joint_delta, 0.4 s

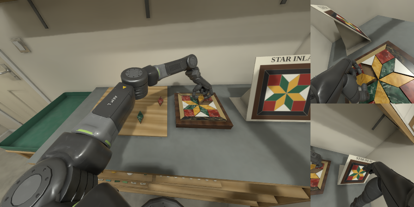R joints 133 18 -83 57 -95 95 -141, 599 -117 1229, 0 0 -100, 100 0 0, 96, tips 15 -12 123, 21 106 124, 4 106 125, -13 107 122, -28 104 102. L joints 103 22 -100 43 128 -68 -41, 657 136 888, -18 -3 -98, -51 86 7, 18, tips 17 -23 107, 17 -68 108, 7 -45 62, -10 -43 56, -22 -42 50. Torso joints 200. Base. Head 36 35. Camera 135 52 1292, 58 48 -66, 58 -81 -8

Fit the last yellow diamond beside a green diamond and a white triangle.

R500499500498500500499500t500500500 L514528469566501560508485t500489495i502512495m500500500r500501500l501501501 B500500500
